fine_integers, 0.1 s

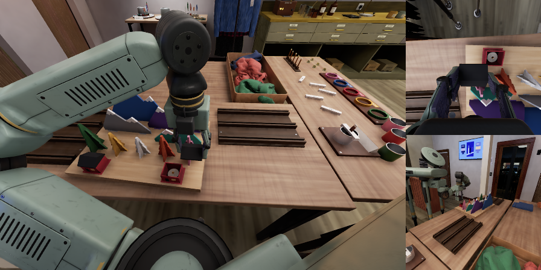R 464 -100 998, 0 -1 -100, 48 87 -1, 56. Base. Camera 229 -31 1308, 63 -27 -73, -39 -92 0
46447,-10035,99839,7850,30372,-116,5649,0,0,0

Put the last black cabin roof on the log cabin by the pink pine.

47491,-5266,97863,8107,30312,20,4569,-4,2,0
